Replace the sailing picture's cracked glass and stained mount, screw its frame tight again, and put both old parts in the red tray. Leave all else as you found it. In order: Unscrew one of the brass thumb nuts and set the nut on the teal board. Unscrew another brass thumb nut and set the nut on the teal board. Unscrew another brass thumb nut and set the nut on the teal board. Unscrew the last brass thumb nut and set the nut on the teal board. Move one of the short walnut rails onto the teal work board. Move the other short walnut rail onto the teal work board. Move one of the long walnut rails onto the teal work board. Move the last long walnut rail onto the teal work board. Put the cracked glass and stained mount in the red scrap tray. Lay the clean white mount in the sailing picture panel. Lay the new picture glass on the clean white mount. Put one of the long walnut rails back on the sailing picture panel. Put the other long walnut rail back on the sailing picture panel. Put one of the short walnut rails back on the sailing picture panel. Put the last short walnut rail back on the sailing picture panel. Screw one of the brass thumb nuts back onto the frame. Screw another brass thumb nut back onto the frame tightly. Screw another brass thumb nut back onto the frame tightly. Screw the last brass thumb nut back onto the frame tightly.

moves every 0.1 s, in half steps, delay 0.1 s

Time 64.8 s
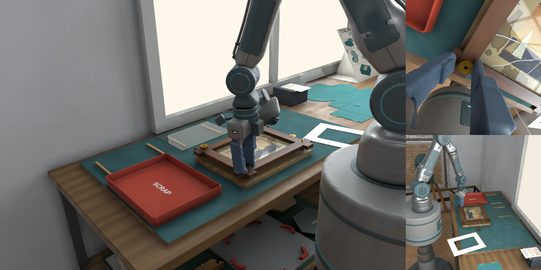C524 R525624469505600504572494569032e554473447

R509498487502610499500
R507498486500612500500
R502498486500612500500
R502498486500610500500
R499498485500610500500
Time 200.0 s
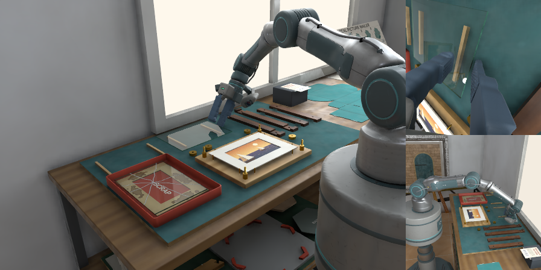C524 R508634572454581465565558549035e566538515

R481498483
R481498483
R482498484
R482498484
R485494487
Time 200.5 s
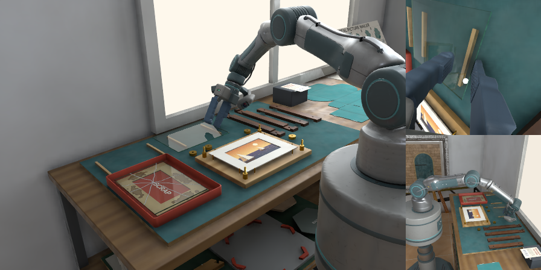C524 R504634569454581465565558549035e564536514

R488488488499500503497
R490482489494500507500
R489480485491500513495
R480474481485500520500
R471464476483500524496
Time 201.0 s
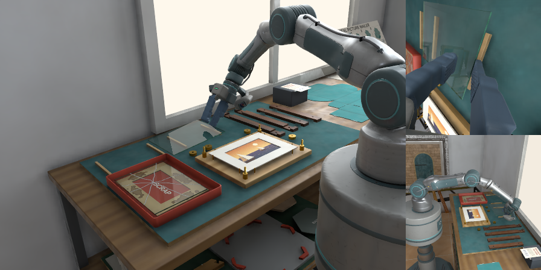C524 R499630565447574459559567545030e563536514

R474446479485500520500
R480430481489500514500
R482430482493500508500
R483444484495500504496
R482452486497500504500
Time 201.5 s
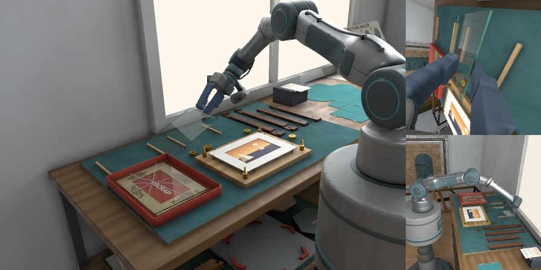C524 R494616561439564453551577538022e564532513

R482458484498500505500
R479476483496500506500
R480500481494500507496
R477510480494500507500
R479510479494500507500
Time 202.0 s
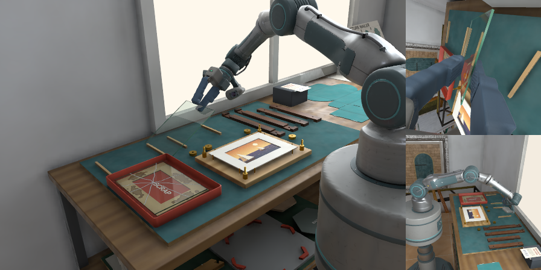C524 R489610557436559451547581536018e562528511

R486502485494500507500
R495496494494500507482
R499492498
R501492497499500503500
hold
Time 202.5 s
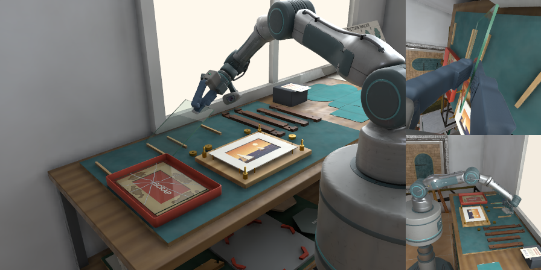C524 R486610555433553449542585532003e561531511

hold
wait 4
R502498499
hold
hold
R504490500
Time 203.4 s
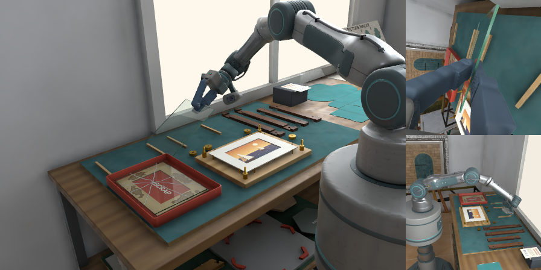C524 R486610555432552448541585532002e562532512

R504484500
R504478500
R504472498
R504454498
R505438497497500504500
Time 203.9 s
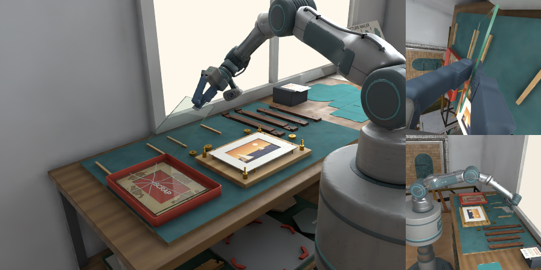C524 R486607556433554449543584533002e562528511

R527434492
R555446485498500501500
R575464476500502500500
R586480466
R593490454500500500500
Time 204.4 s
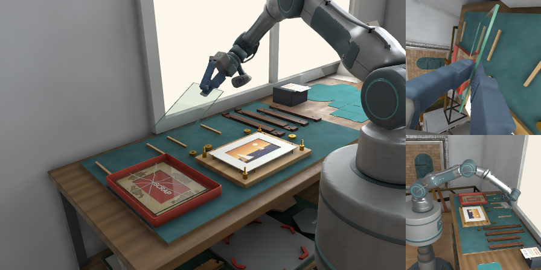C524 R497594553432554450543584532002e568514507

R600494444
R599496433
R593494425497498499500
R588496419
R580498413498496501500
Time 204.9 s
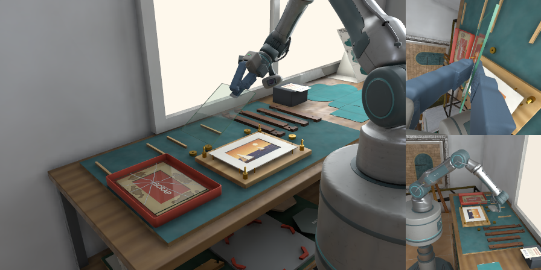C524 R525593535432555451544584532002e584494497

R571500416
R560502421496496502500
R546504429
R536506441
R520504464499498503500
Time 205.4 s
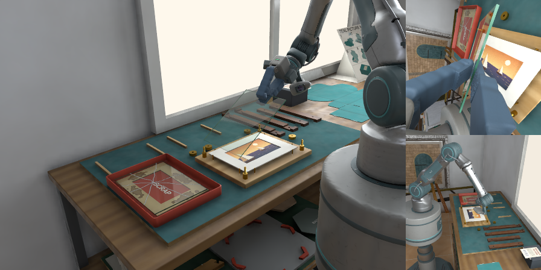C524 R540594517433554449543584532002e591487490

hold
hold
hold
hold
hold
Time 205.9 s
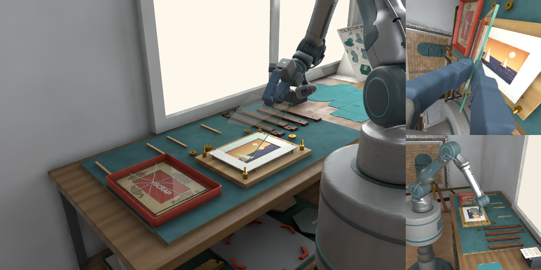C524 R543595512433553449542585532002e592486489

hold
R498496496
hold
R498496496
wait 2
R501508497498500501500
R501520497
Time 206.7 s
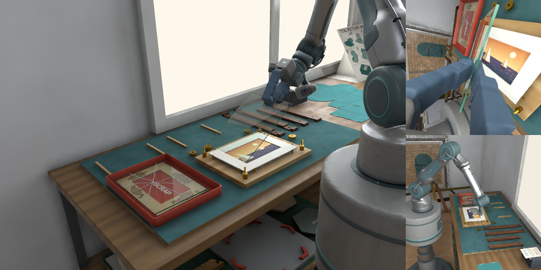C524 R543595512433553449542585532002e592485489

R501526497
R500522496499500503500
R500510496
hold
hold
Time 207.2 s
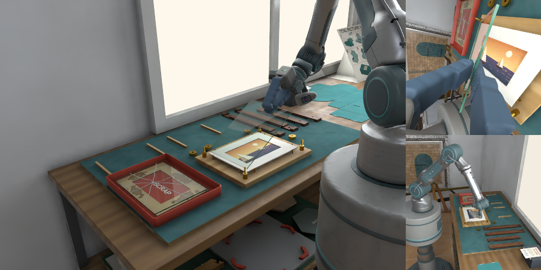C524 R543601512432552448542585532002e592489493

R499500498
R499504498
R501504497
R501502497500500500510
hold
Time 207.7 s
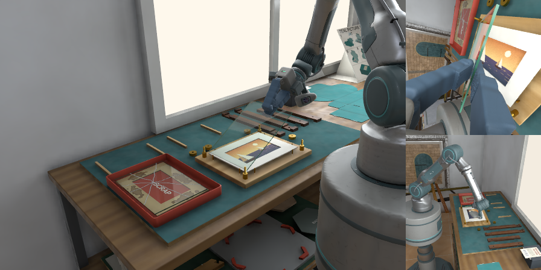C524 R543602512432552448542585532002e592490494

R499498498502500499512
R502504499506500490500
R505510502514500482505
R512518506517500479500
R516524510516500477505
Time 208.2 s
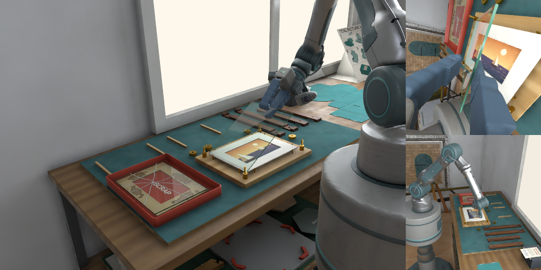C524 R544604513437562452549579537023e590486490

R518528514516500477500
R520530515518500478504
R532540520517500479500
R540552528515500480500
R534564524511500486500
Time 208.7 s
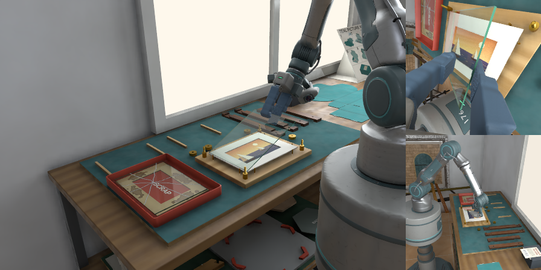C524 R549613517450578462562563547032e589485489

R519566513508500489500
R508548503506500493500
R502526499505500496500
R504512498505500496500
R504506500506500493500
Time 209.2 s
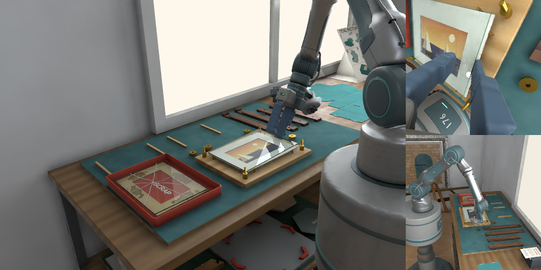C524 R555627521458585467567553551032e588492495

R505500502
R506496504
R506488504
R505478502
R504470500
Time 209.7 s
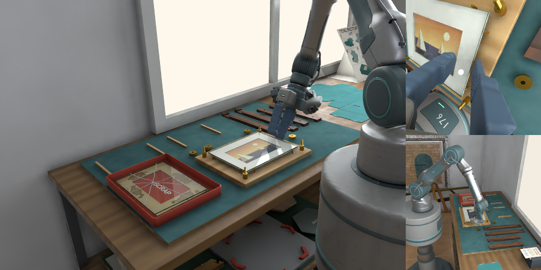C524 R556627522460586469569551552032e589491494

R503470501
R502480499
R499492498
hold
hold
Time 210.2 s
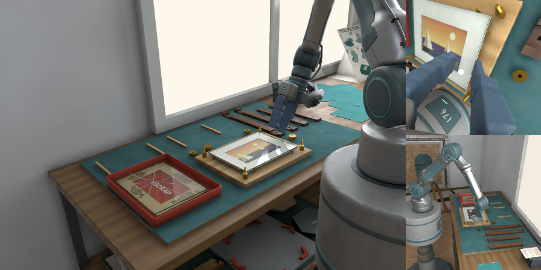C524 R557622523460586469569551552032e590488491

R498480505511480504511
R498464514521458508500
R497468521528442511500
R495486527530432512500
R494494534533422513500
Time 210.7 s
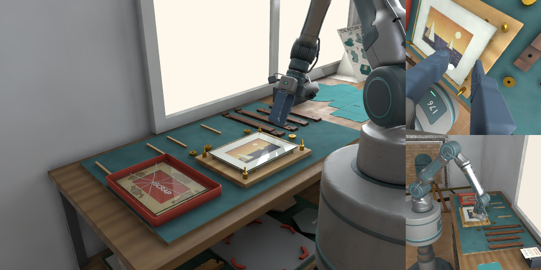C524 R557617526464588470549545575043e588485489

R494496534535416514500
R492498535534414515500
R492498535533414513500
R490498536533412513500
R489498536530412512500
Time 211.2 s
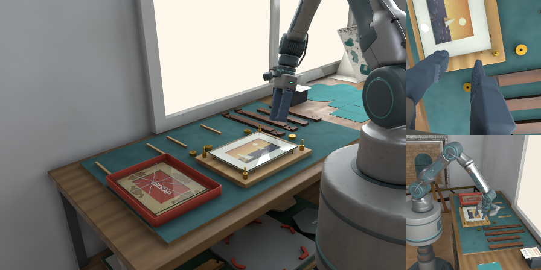C524 R555617536474593474474519595043e584487490

R489498536529412510500
R487500537528410511500
R487500537527410509500
R485500538526410508500
R483498539525410506500
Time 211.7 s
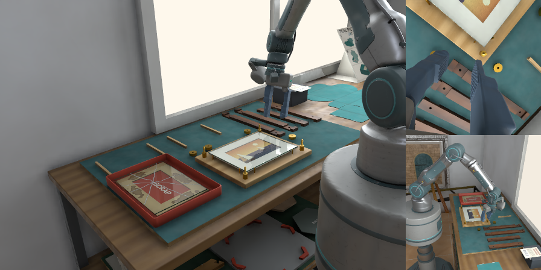C524 R551617548484597483407491536043e579490492

R483500539522410505500
R484500536520414504500
R485500534519420502500
R487506528516432501500
R488518521513446498500
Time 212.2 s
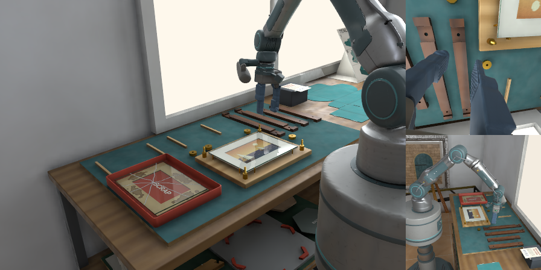C524 R547617557491599491408488462043e575493494

R493530512506468499500
R496538502503490501500
R501534497
R503524496
R501512497
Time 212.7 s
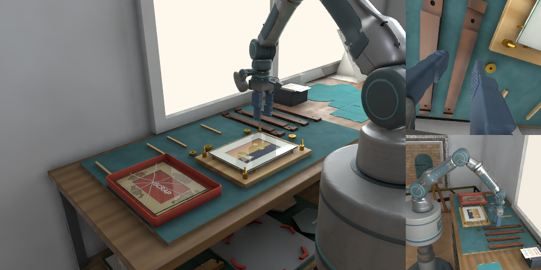C524 R545626560493600495421491439043e572499498

hold
hold
hold
R502516499500500500496
R503532501
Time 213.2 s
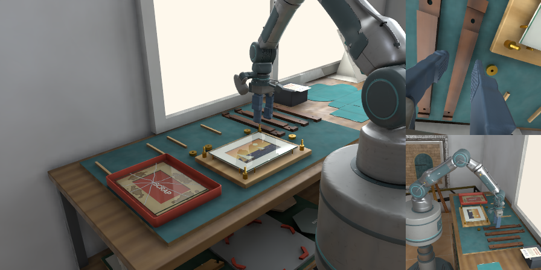C524 R545629560493600495421491439043e572500499

R501536502
R500528500500502500497
R501514497
R502504499
hold
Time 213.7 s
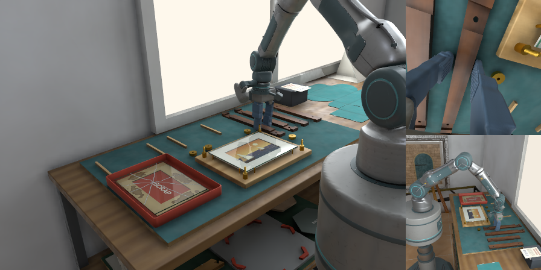C524 R546635561493600494421491440036e571504501

hold
R501496497502500499497
hold
R502498499
hold
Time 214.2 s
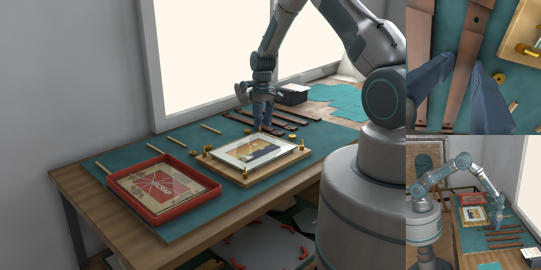C524 R546635561493600495421492440033e572504501

R500498500500500500491
hold
hold
hold
R501496497500500500493
R501496497500500500504
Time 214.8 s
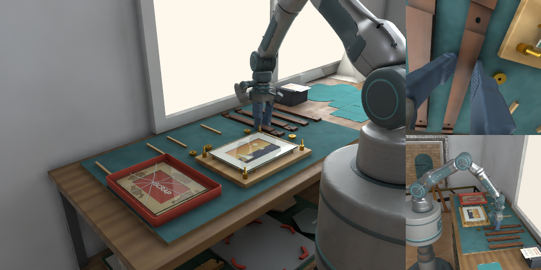C524 R546636561493600495421491440029e572504501

hold
hold
hold
hold
hold
R501486497
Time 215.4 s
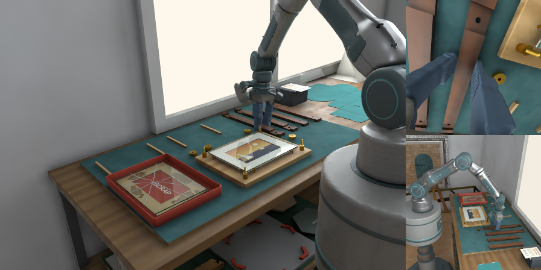C524 R546635561493600495421491440029e572504501

R501470497
R499444498
R499424494500502500500
R494420478500512500500
R489434454500526500500
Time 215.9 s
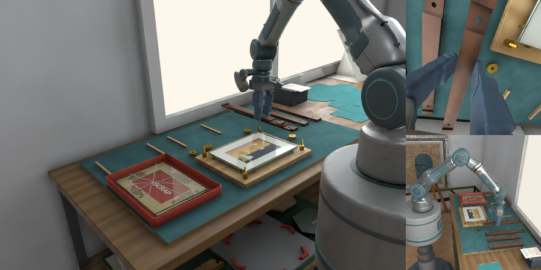C524 R546623561493600495419491441029e573498497

R481462423500544500500
R473486396500560500500
R468498382500568500500
R470500381500570500500
R473502382498570501500
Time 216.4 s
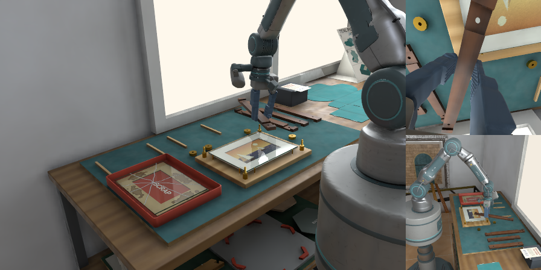C524 R539617533492600501401492494029e571481477

R471500383498570501500
R471500383500570500500
R473500382500570500500
R474500384498570501500
R474500390498568501500
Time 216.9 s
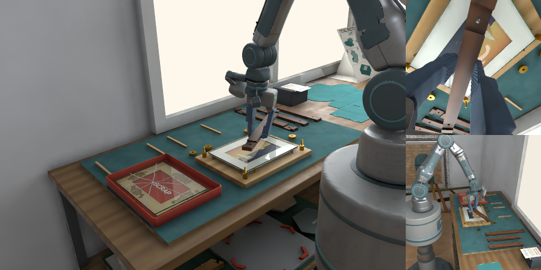C524 R532618504493600506414491551029e567474463

R479500408498556501500
R483498433498540501500
R493498466498522501500
R499498489
hold
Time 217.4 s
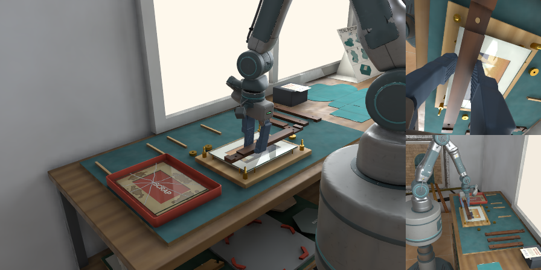C524 R528618486495600507440491579029e564470452

R503498501
hold
hold
R503498501
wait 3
R516500483
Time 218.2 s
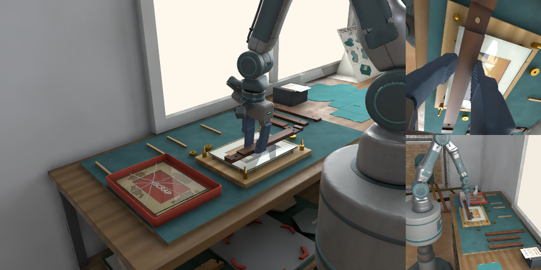C524 R528618487495600507440491579029e564471453

R529506468
R529510468
R521514479
R512510488
R505502496
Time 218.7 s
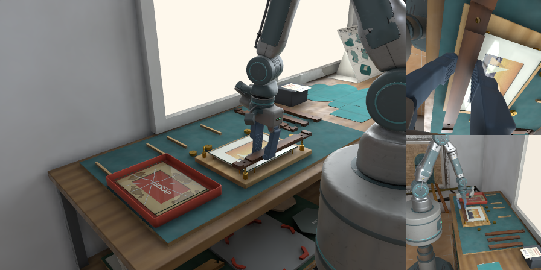C524 R533621481495600507440491579029e564470452

hold
R502496499502502499500
hold
R502498499500500500500
hold
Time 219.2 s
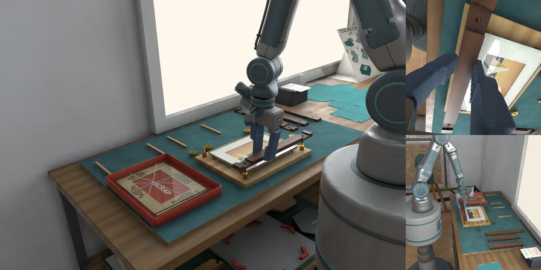C524 R533621481495600507440491580029e564470452

hold
R502502499
R503506496
R501508497
R502510499
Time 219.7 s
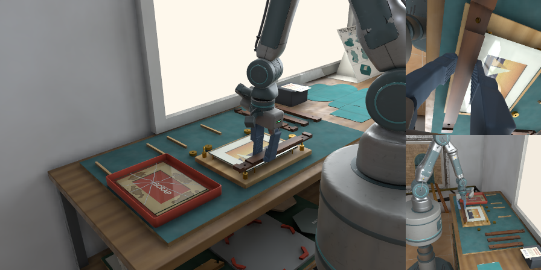C524 R533623481495600507440491580029e563471452

R502514499
R504516498
R502516499
R502514499
R501508497
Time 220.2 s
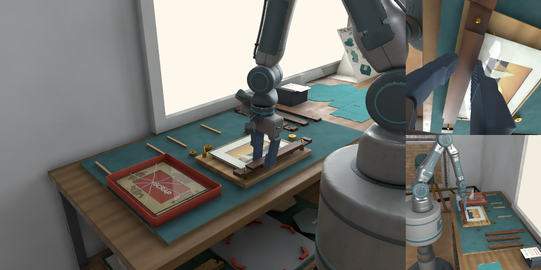C524 R533627481495600507440491580029e560473456

hold
hold
R502500499
R502498499500500500510
R502498499500500500508
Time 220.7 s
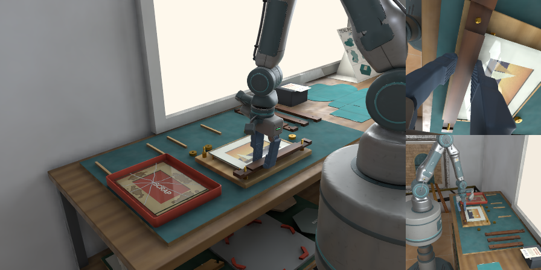C524 R533628481495600507440491580029e559474456

hold
hold
R502496499
R501496502
R499490503
R500468500500500500503
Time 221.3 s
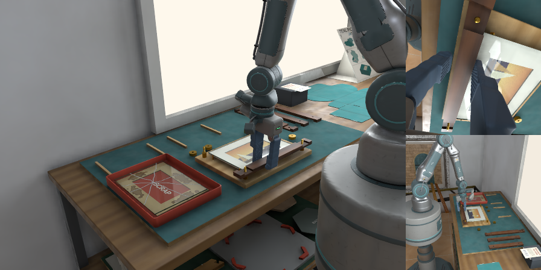C524 R533627481495600507440491580037e559474456

R503444505501496502506
R512442530501484502500
R523452562500468500500
R529474593499454498500
R534492608499446498500
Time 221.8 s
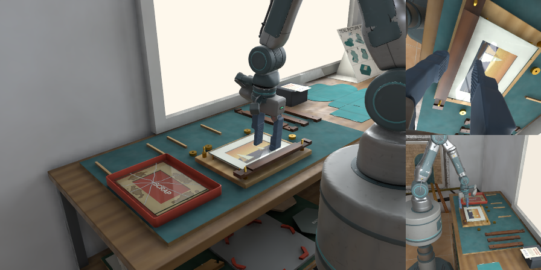C524 R536615493493600506424491565043e571469454

R535500612500442500500
R537498611502442499500
R537498611502442499500
R538500613502442499500
R538500613502442499500
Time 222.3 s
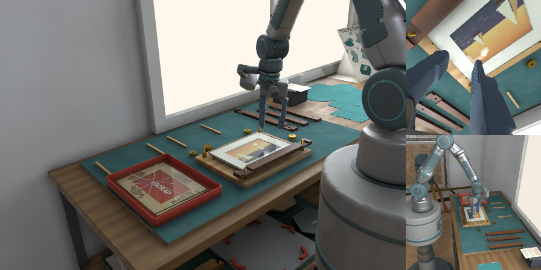C524 R544615521491600501403491522043e574474468

R537500611502442499500
R535500612503442501500
R535500612503442501500
R536500609502442499500
R535502605502444499500
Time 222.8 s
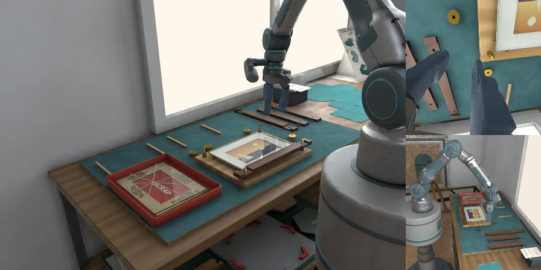C524 R555615555492600496408491463043e579488490

R529520588502452499500
R520542566502464499500
R510556535502480499500
R504554509
R500532496
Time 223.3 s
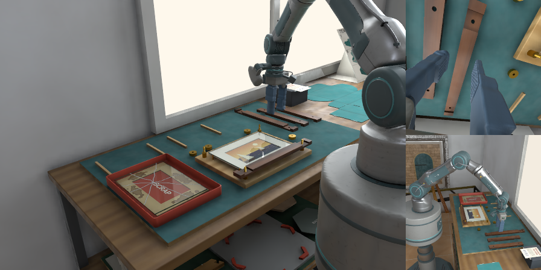C524 R560625571493600494421491439043e581501501

hold
hold
hold
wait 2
R498498496
R496498495
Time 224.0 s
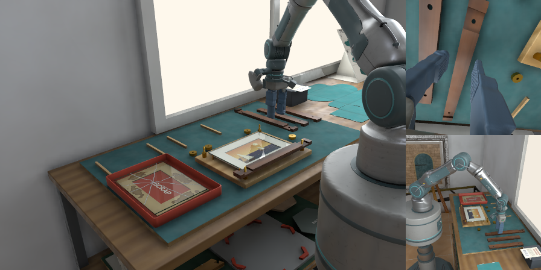C524 R560628570493600495421491439043e580503503

hold
hold
hold
R503514501500500500496
R504532503
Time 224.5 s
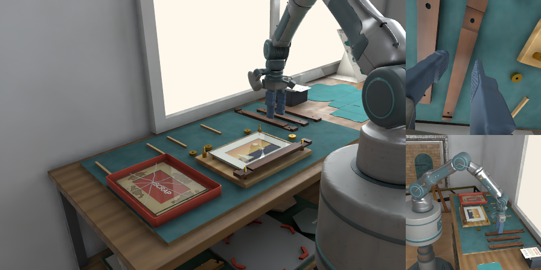C524 R559628570493600495421491439043e580503503

R504536503
R503526501
R501514497501502502497
R501504497
hold
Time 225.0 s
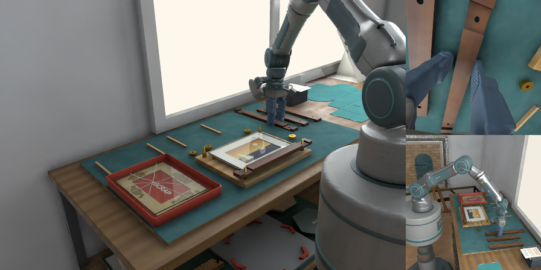C524 R560635571492600495421491440036e580507506

hold
R499496498500498500497
hold
R500498500
R500498500502502499491
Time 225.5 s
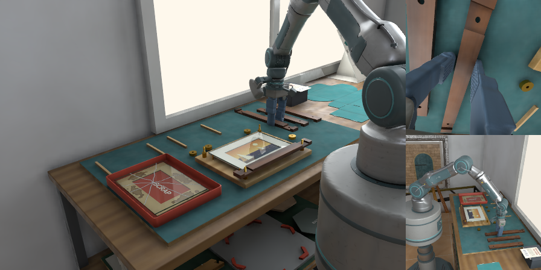C524 R560635571492600495421491439033e580508506

hold
R500498496500500500500
hold
R501498497500500500493
R499498498500500500504
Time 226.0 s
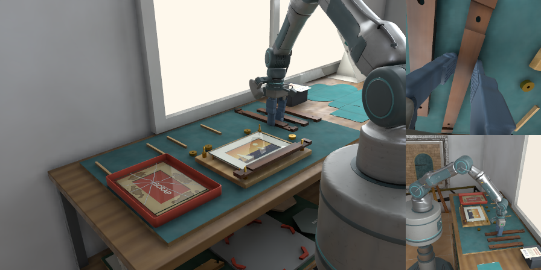C524 R560636571492600495421491440029e580508506

hold
hold
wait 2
R499486498
R499470498
R499442498
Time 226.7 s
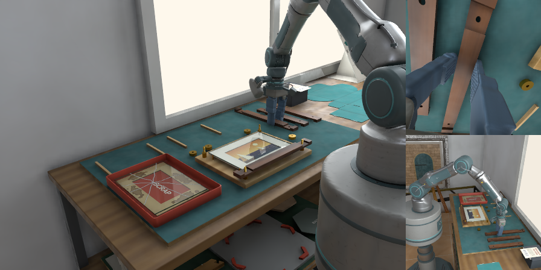C524 R560633571492600495421491440029e580506505

R497424495500502500500
R484420485500512500500
R466432470499526498500
R438460450499544498500
R416488431500560500500
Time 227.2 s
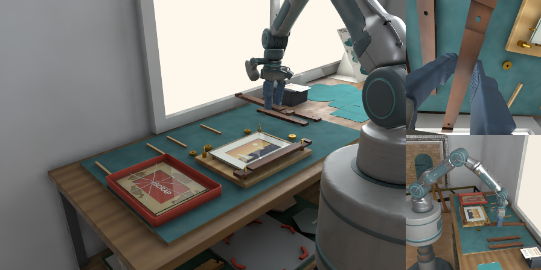C524 R555617567492600496413491452029e580496498

R407502425500568500500
R406500423500572500500
R406500423501572502500
R406500423501570502500
R407500425500570500500
